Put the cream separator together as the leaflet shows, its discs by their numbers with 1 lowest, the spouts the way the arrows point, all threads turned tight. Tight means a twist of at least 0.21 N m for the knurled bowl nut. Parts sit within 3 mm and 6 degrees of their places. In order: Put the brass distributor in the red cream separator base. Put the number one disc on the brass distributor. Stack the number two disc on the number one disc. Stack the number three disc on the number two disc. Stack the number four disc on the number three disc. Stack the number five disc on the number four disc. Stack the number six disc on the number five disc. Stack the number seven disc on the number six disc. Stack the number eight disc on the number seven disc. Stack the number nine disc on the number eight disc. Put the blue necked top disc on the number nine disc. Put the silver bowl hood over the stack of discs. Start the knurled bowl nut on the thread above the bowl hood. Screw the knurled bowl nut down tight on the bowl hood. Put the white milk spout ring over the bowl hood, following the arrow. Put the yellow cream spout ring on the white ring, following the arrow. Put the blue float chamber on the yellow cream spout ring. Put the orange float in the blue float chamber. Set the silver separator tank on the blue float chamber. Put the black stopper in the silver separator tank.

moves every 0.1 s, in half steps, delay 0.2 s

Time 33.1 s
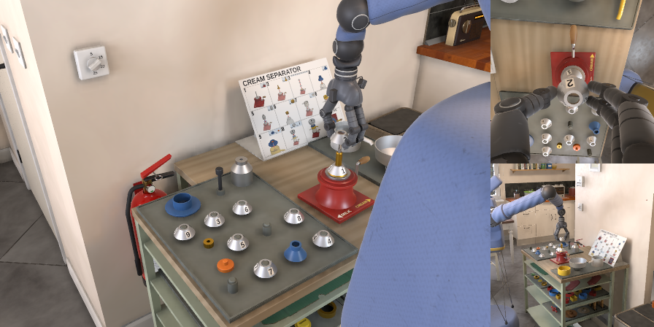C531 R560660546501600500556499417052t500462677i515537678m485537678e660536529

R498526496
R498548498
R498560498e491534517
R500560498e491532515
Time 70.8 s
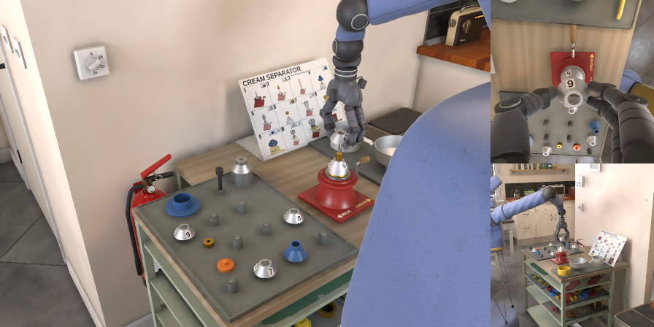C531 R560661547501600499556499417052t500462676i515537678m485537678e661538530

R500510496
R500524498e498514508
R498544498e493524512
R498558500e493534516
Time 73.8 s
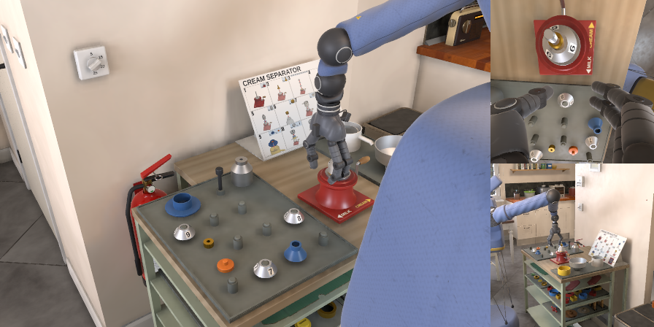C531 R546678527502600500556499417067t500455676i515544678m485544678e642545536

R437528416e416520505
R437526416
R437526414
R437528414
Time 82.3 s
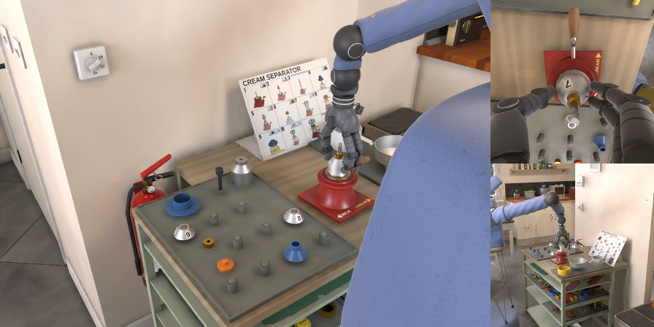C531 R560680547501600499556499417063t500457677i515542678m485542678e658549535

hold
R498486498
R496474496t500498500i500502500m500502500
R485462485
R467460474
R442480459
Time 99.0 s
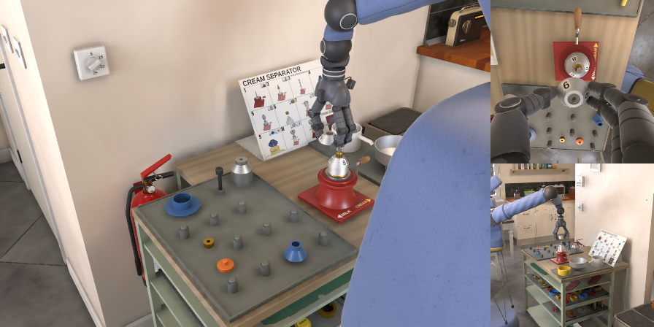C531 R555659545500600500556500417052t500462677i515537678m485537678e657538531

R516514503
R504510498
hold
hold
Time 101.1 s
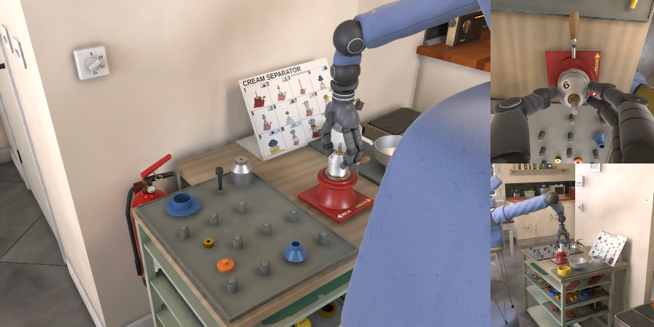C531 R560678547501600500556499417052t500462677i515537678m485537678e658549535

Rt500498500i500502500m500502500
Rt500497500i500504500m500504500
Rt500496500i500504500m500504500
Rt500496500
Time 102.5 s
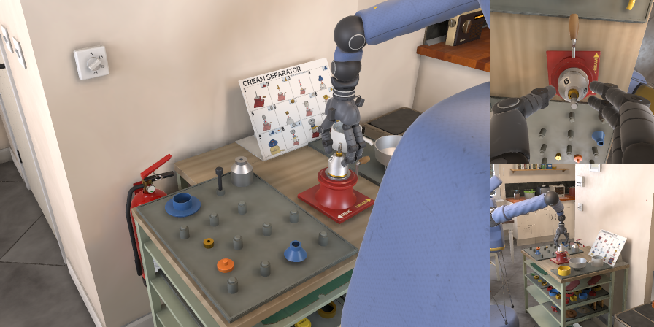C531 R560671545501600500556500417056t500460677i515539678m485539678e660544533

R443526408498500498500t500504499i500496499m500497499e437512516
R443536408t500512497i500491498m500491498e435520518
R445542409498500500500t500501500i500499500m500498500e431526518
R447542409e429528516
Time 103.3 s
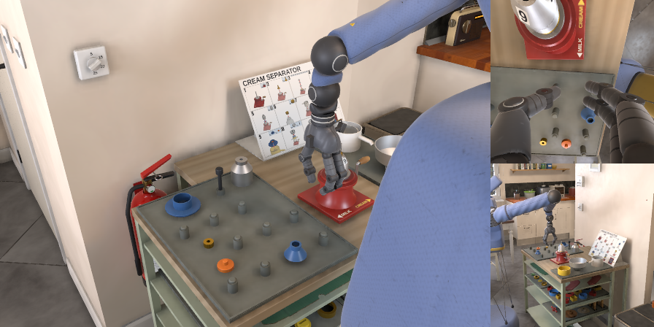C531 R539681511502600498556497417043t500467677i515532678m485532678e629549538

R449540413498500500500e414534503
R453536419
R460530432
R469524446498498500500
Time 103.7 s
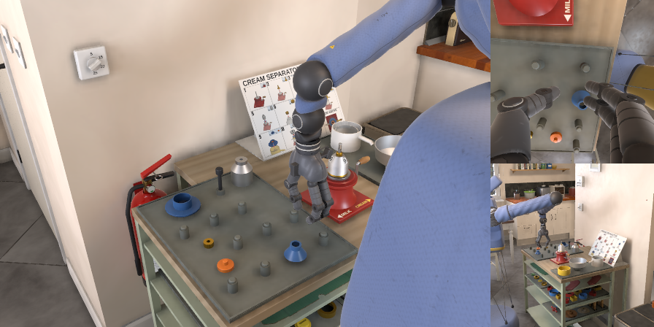C531 R529689494503600498556497417044t500466677i515532678m485532678e614554538

R480516463
R487508477
R493502488
hold
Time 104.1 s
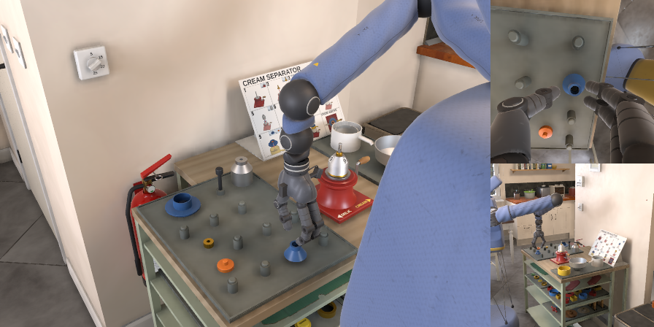C531 R522695482503600497556496417044t500466677i515532678m485532678e600560537

hold
hold
R500506498t500505500i500495500m500495500
R502516498
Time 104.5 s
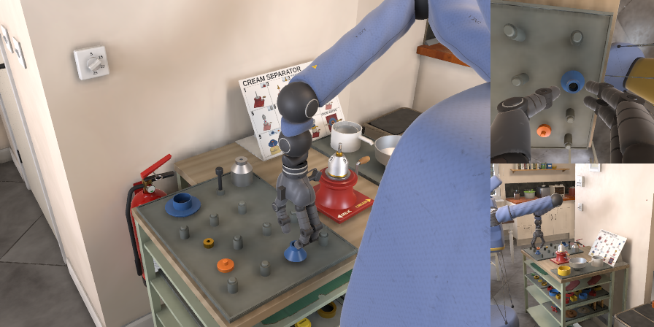C531 R522695482503600497556496417044t500466677i515532678m485532678e599560537

R500526498500502500500
R500530498t500503499e496522504
R500526496t500501500m500501500
R500514496i500499500m500499500
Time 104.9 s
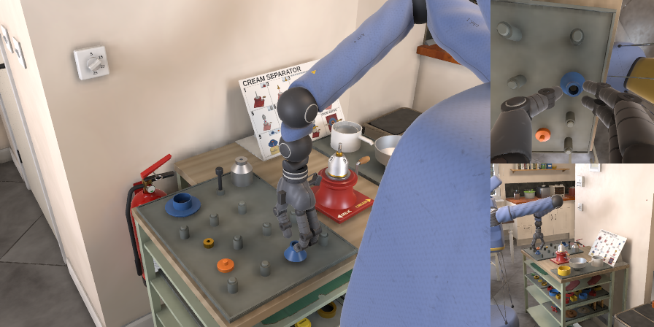C531 R522699482503600497556496417034t500471676i515528678m485528678e599563538

R500506498
hold
hold
Rt500504500i500496500m500496500
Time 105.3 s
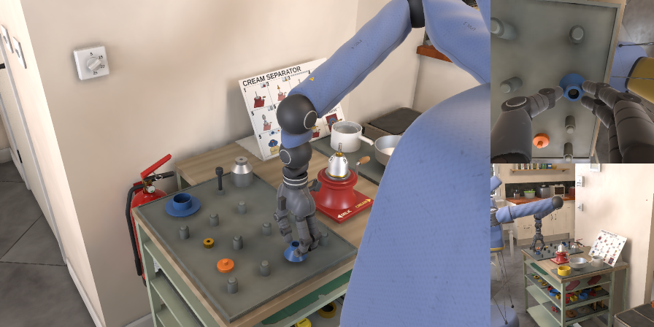C531 R522703482503600497556496417033t500472676i515527678m485527678e598565538

Rt500505500i500495500
Rt500505500i500495500m500496500
Rt500505500i500495500m500496500
Rt500505500i500495500m500496500
Rt500499500i500501500m500499500
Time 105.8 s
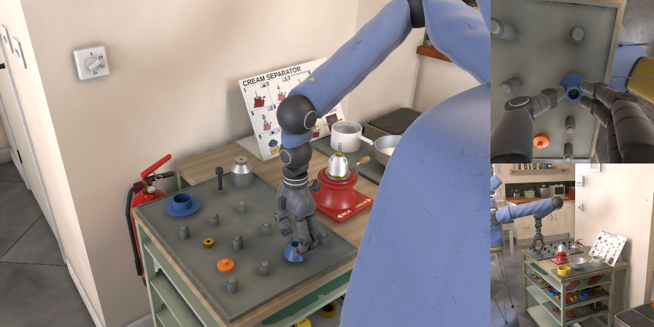C531 R522703482503600497556496417023t500477677i515522678m485523678e598565538

Rt500503499i500498499m500498499
R498498498t500506497i500496498m500496498
Rt500509497i500494498m500495498
hold
Rt500507498
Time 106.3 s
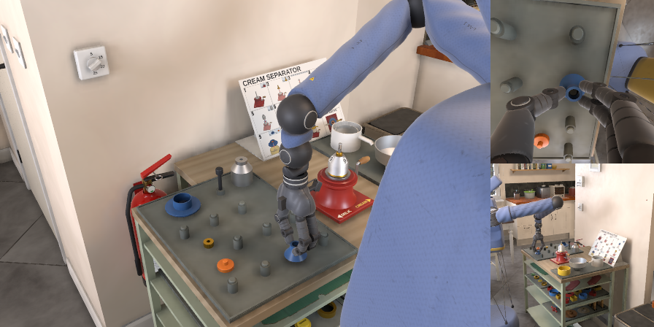C531 R522703482503600497556496417021t500478677i515521678m485522678e598565538

Rm500495499
hold
R500496498
R500488498
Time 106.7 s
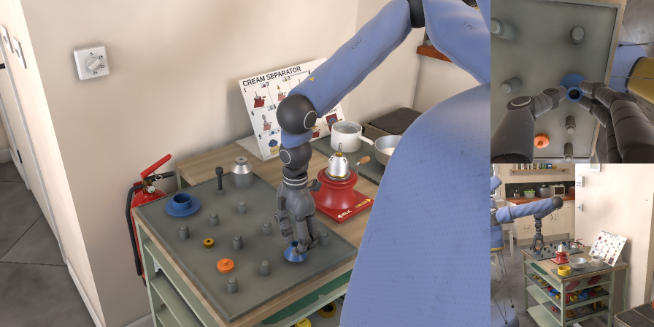C531 R522703482503600497556496417020t500479676i515521678m485522678e598565538

R500478498
R502462502
R505446510
R516430529
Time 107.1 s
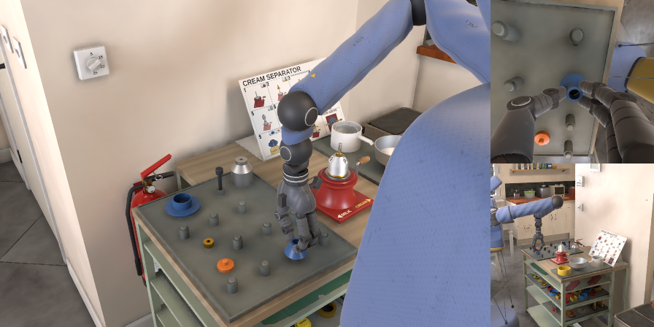C531 R523699482503600497556496417020t500479676i515521678m485522678e600562538

R529424550e574444498
R540428567e588446497
R546436575e594456498
R547442579e594466496
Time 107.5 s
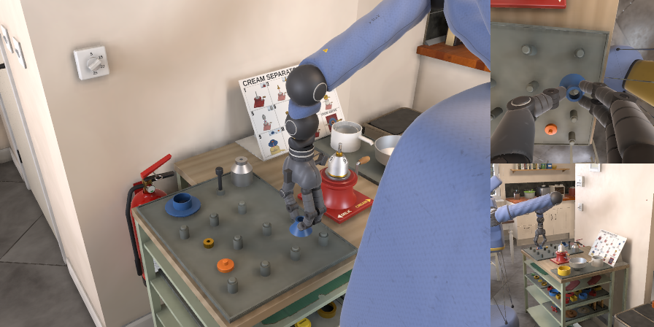C531 R528684492502600497556496417020t500479676i515521678m485522678e614551537

R547444581e591468493
R547444579e587474491
R545444579e579472487
R547444581e575474484
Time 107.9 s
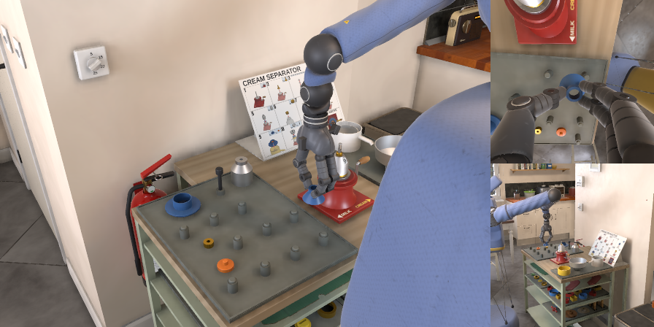C531 R538672509502600496556496417020t500479676i515521678m485522678e633544536

R547444579e569476484
R547444579e565478484
R547446579e557480483
R544448577e551482483
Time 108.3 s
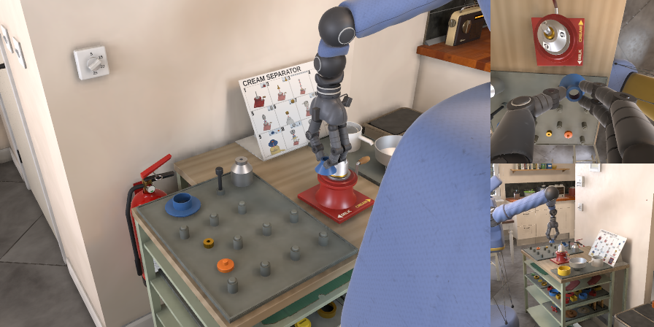C531 R549661527502600496556495417020t500479676i515521678m485522678e649538532

R542452571e543484485
R536466560
R529482548
R516500529
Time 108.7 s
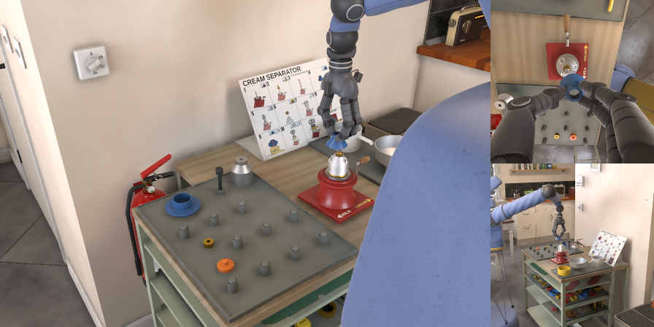C531 R558652543502600496556495417020t500479676i515521678m485522678e659535529

R507510512
hold
hold
hold
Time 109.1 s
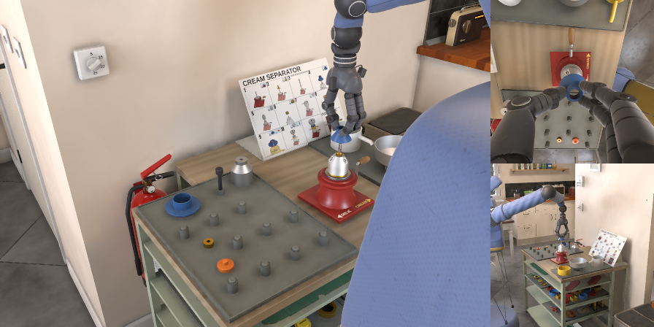C531 R560653547503600496556495417020t500479676i515521678m485522678e661536529

R498498498
R498500498
R498512498
R498526498
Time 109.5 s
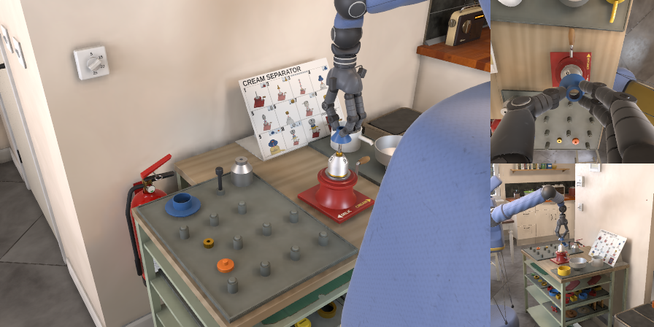C531 R560653547503600496556495417020t500479676i515521678m485522678e661536529

R498546496
R498562496e495534516
R498558498
R498542498t500506498m500494498
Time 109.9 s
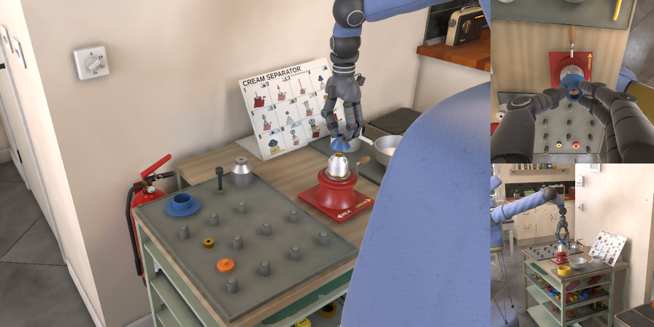C531 R560663547503600496556495417020t500479676i515521678m485522678e659541532

R498526496
R500518496t500505499i500496499m500495499
Rt500502500i500499500m500499500
Rt500499500i500501500m500501500
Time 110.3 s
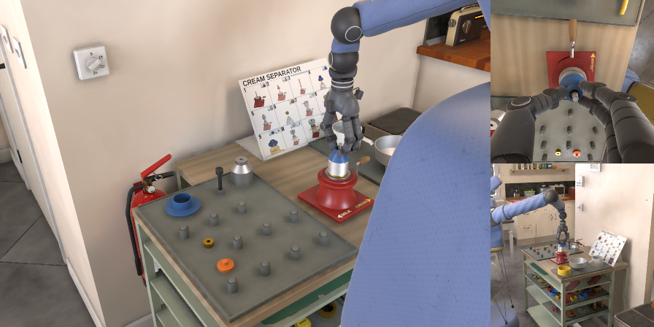C531 R560670547503600496556495417020t500479676i515521678m485522678e658545534

R498498498t500498500i500502500m500502500
Rt500497500i500503500m500504500
Rt500496500i500504500m500505500
Rt500495500i500504500
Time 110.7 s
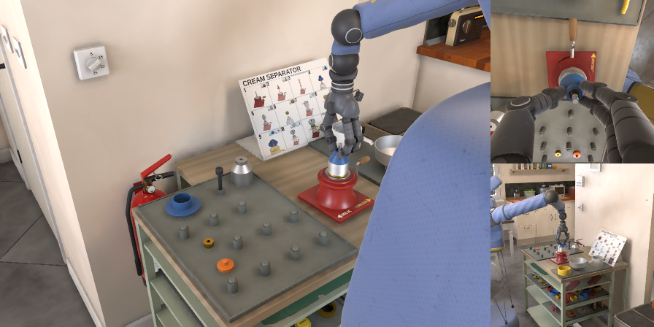C531 R560671547503600496556495417025t500476677i515523678m485524678e658545534

Rm500502500
Ri500502500
hold
hold
hold
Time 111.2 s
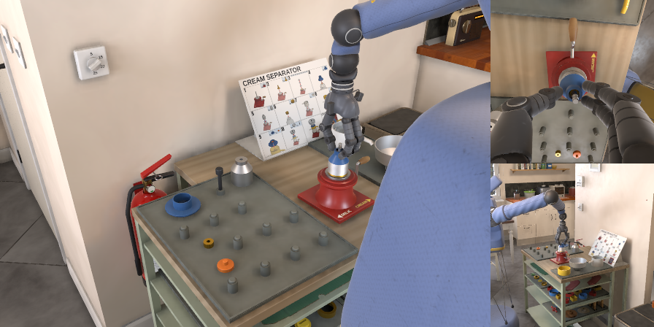C531 R560671547503600496556495417034t500471677i515527678m485528678e658545534

R498484496
R498468496
R498444496
R492428500t500496500i500504500m500504500e501464484
R463436512t500490500i500510500m500510500e468466492
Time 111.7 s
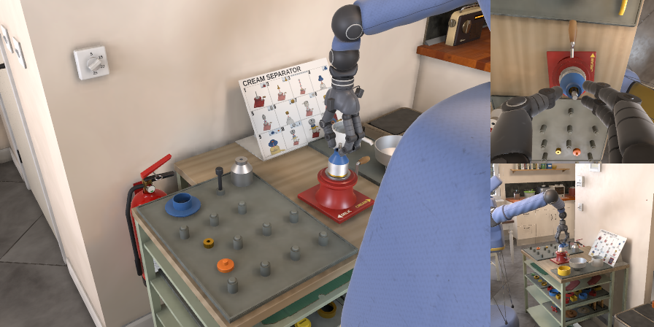C531 R560665547503600496556496417034t500471677i515528678m485528678e659542533

R432462524498500498500e432482506
R410498533t500494500e405504516
R404526534e401520520
R406538534500500500500
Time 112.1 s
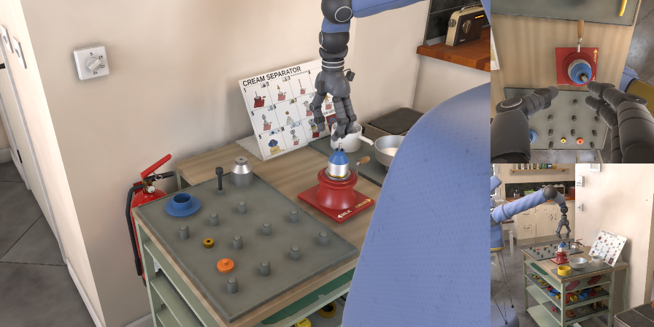C531 R551656551503600496556495417051t500463677i515536678m485536678e652537532

R410538533500500500500
R410540533500500500500
R408542535500500500500
R408544535
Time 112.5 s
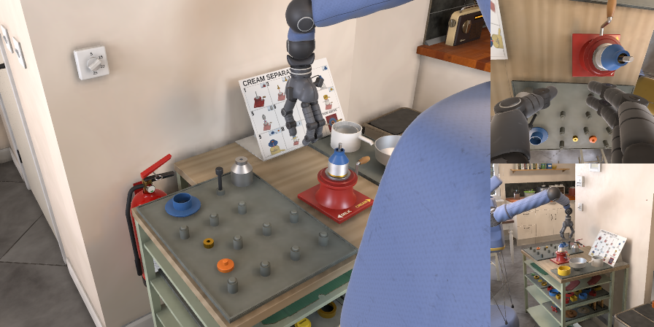C531 R528665559504600494555493417054t500461677i515537678m485537678e625544536

R408542533500500500500
R408542533e388542493
R410542535502500500500
R414538533502498500500
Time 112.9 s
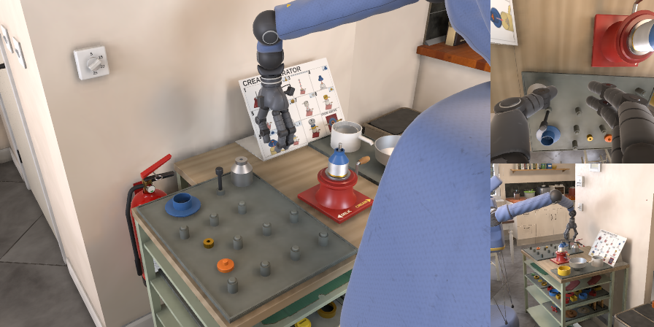C531 R509675567505600492555491417054t500461677i515537678m485537678e602552535

R420536529
R434530524502500500500
R449522517
R465514512502500500500
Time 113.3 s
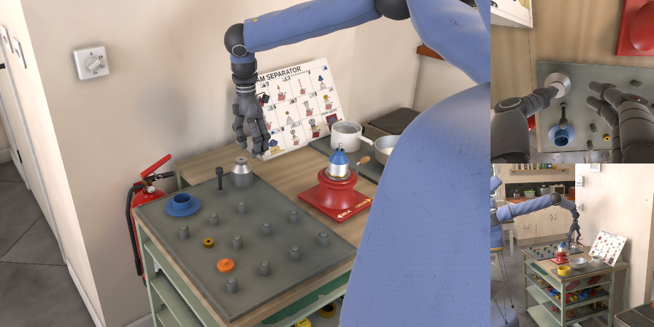C531 R494682573506600492556490418054t500461677i515537678m485537678e585559533

R480506507
R492502502
R498500498
hold
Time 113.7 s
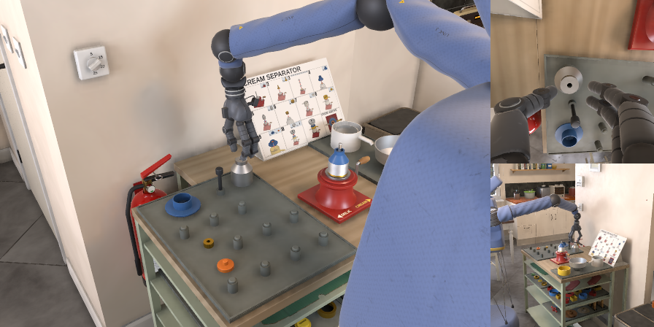C531 R487685575506600492556490418054t500461677i515537678m485537678e574564529

hold
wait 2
R502498498
hold
hold
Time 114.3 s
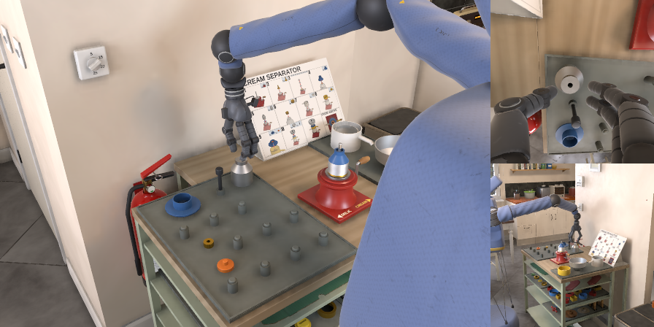C531 R487686576506600493556491418054t500461677i515537678m485537678e574564530

hold
R500506500t500505500i500496500m500496500
R500516504t500505499i500497499m500497499
R500528504t500514497i500490498m500490498
R500534504t500504499i500497499m500497499
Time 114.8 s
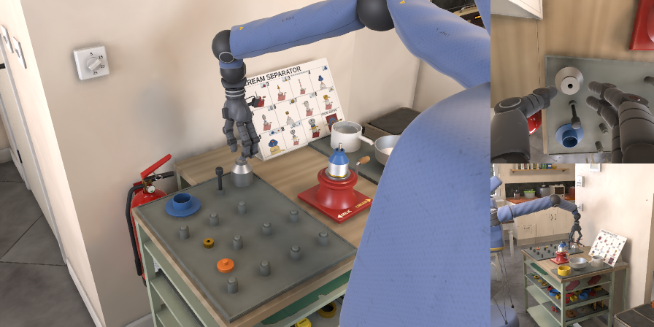C531 R487687576506600492556491418050t500464677i515536678m485536678e574566530

R500528500t500510498i500492499m500492499
R500516498t500494501i500502501m500502501
R500506496
Rt500492502m500504501
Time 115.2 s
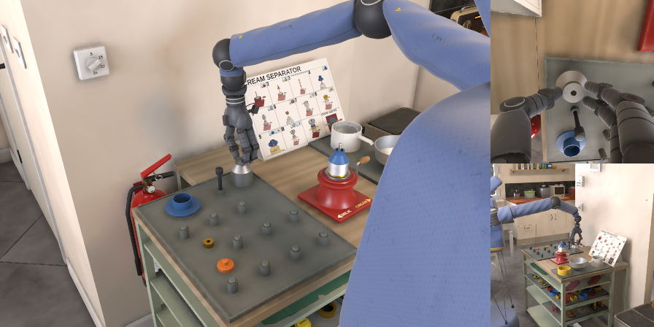C531 R487693577506600492556490418033t500473675i515529677m485529677e573570530

Rt500497501
Rt500503500i500497500m500496500
Rt500505500i500496500
Rt500505500i500496500m500495500
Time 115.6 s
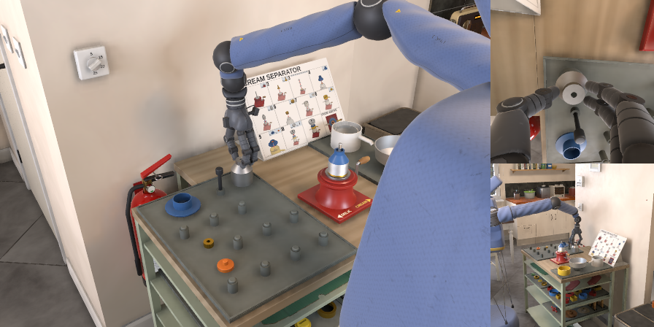C531 R487694577506600492556491418044t500466677i515532678m485533678e573570530

Rt500505500i500496500m500496500
Rt500505500i500496500m500495500
Rt500505500i500496500m500501500
Rt500509497i500493498m500493498
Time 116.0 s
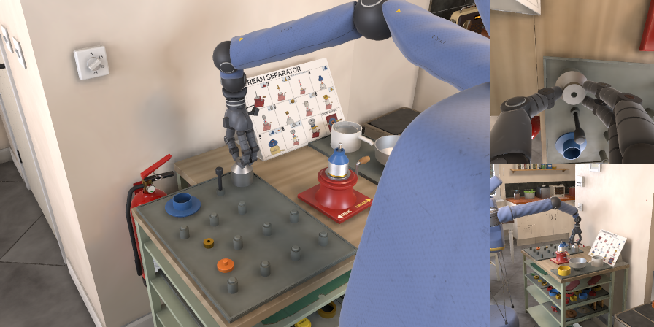C531 R487694577506600492556491418034t500472677i515528678m485528678e573570530

Rt500520492i500485495m500484495
Rt500528488i500478492m500476492
Rt500526488
Rt500527488i500478492m500476491
Rm500476492
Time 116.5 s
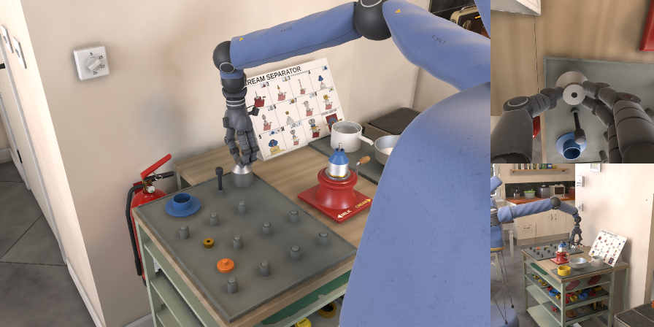C531 R487694577506600492556491418029t500475676i515525677m485527678e573570530

hold
R500494498
R500488498
R500476496
R500460496
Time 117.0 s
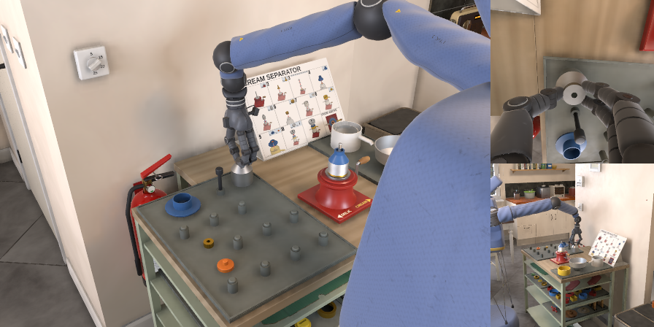C531 R487694577506600493556491418028t500475676i515525677m485526678e574570530

R502440496
R510418493
R525404485
R543404477e546434501
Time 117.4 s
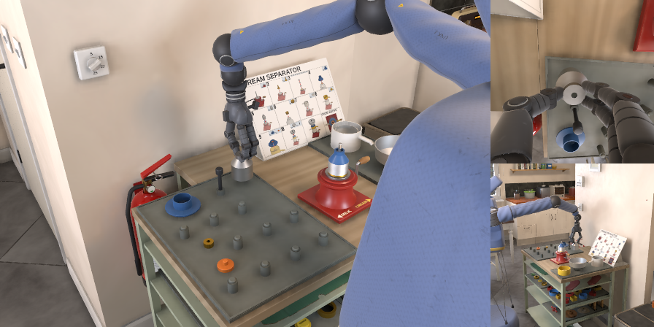C531 R488685577506600493556491418028t500475676i515525677m485526678e576562530

R558412473e562436504
R570422468e574444506
R578434465e584452507
R584442461e584442499
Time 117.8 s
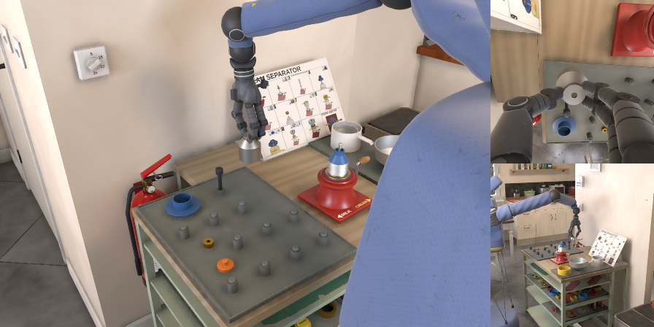C531 R498666573505600493556492418028t500475676i515525677m485526678e592547531

R587448459e583436491
R591454457e587446493
R593458457e592462495
R595462460
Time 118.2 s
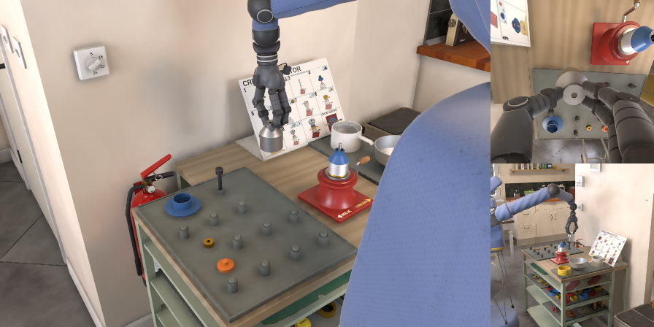C531 R516654565505600494556492418028t500475676i515525677m485526678e612534530

R593464457
R593462457
R591462457
R589464459e587480483
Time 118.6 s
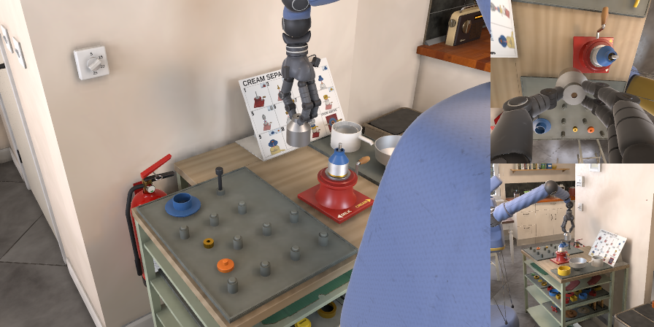C531 R536647557505600493556492417028t500475676i515525677m485526678e635528528

R582468463e579482481
R570482468
R554496475
R531508484
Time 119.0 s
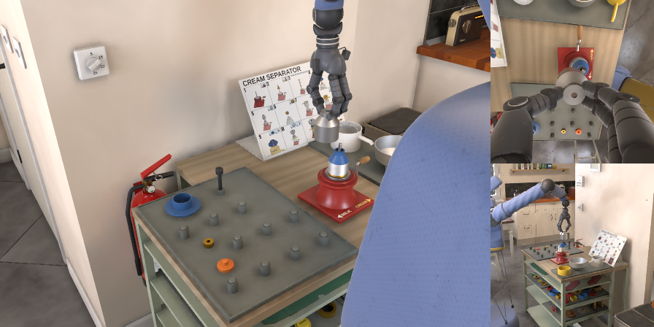C531 R554640549505600493556492418028t500475676i515525677m485526678e653524525

R513512491
hold
R498500498
hold
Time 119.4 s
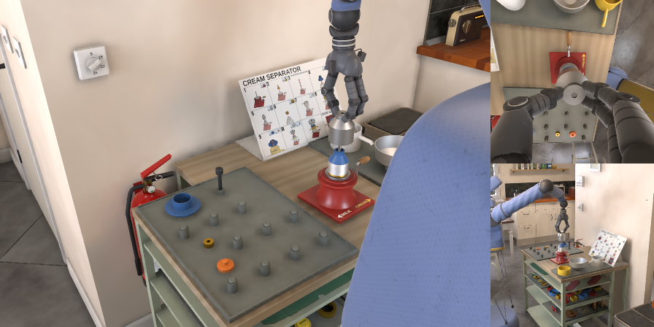C531 R560642547505600493556491418028t500475676i515525677m485526678e657525524

R500496496
hold
hold
hold
